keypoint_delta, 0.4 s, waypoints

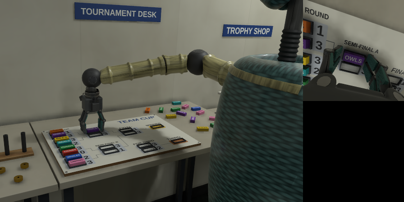R -244 521 1242, 0 100 0, 86 0 50, 70. Base. Camera 545, 2 29 96, 100 -5 0

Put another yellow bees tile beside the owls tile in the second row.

R504474503 B500500500
